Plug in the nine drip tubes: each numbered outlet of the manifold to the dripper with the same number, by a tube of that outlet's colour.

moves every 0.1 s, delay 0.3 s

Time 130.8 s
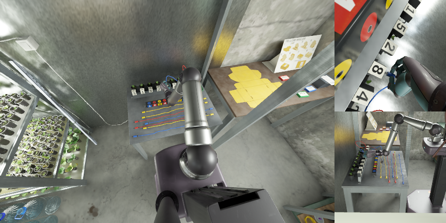C557 R498683445538512592408494539000t513541605i518562608m506545563r490543555l478542550e523593360 E488558

hold
hold
hold
R504507497
R504508496
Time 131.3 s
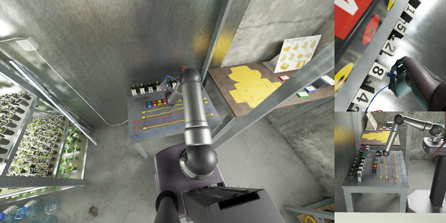C557 R498684446538511592408493539000t511542605i518562608m506545563r490543555l478542550e523595360 E488558

R505508496
hold
R504509496
hold
hold
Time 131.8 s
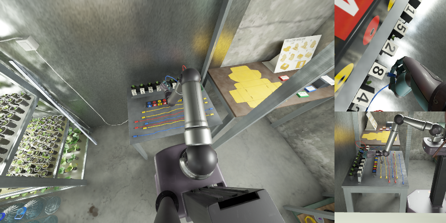C557 R498684446538511592408493539000t511542605i518562608m506545563r490543555l478542550e523595360 E488558

hold
R504506497
R503502498
R502499498
R501496499
